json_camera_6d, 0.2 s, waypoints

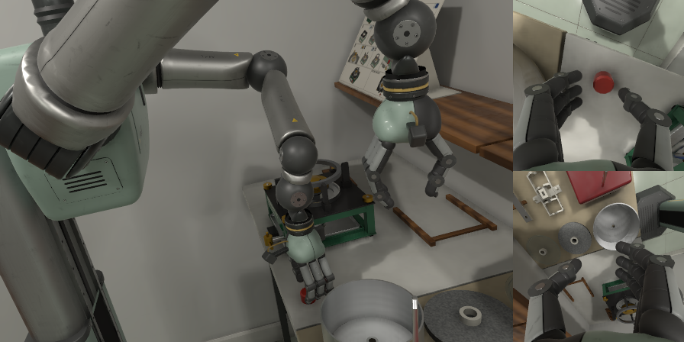R 231 28 627, 16 91 39, -98 11 15, 51, tips 0 -35 145, 23 33 146, 0 34 147, -23 33 147. L 117 254 918, 17 91 38, -42 -28 86, 54, tips 0 39 145, 23 -32 147, 0 -32 147, -23 -32 147. Base. Camera 1448, -17 -91 -38
{"right": {"position": [0.231, 0.028, 0.627], "rotation": [-0.088, 0.404, -0.910, -0.983, 0.114, 0.146], "gripper": 0.051, "thumb": [0.000, -0.035, 0.145], "index": [0.023, 0.033, 0.146], "middle": [0.000, 0.034, 0.147], "ring": [-0.023, 0.033, 0.147]}, "left": {"position": [0.117, 0.254, 0.918], "rotation": [-0.891, 0.310, -0.333, -0.421, -0.284, 0.862], "gripper": 0.054, "thumb": [0.000, 0.039, 0.145], "index": [0.023, -0.032, 0.147], "middle": [0.000, -0.032, 0.147], "ring": [-0.023, -0.032, 0.147]}, "base": [0.000, 0.000, 0.000]}

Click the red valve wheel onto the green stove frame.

{"right": {"position": [0.231, 0.027, 0.627], "rotation": [-0.088, 0.404, -0.910, -0.983, 0.112, 0.145], "gripper": 0.052, "thumb": [0.000, -0.035, 0.145], "index": [0.023, 0.033, 0.147], "middle": [0.000, 0.034, 0.147], "ring": [-0.023, 0.034, 0.146]}, "left": {"position": [0.116, 0.255, 0.919], "rotation": [-0.891, 0.310, -0.331, -0.419, -0.283, 0.862], "gripper": 0.051, "thumb": [0.000, 0.038, 0.145], "index": [0.023, -0.032, 0.147], "middle": [0.000, -0.032, 0.147], "ring": [-0.023, -0.032, 0.147]}, "base": [0.000, 0.000, 0.000]}
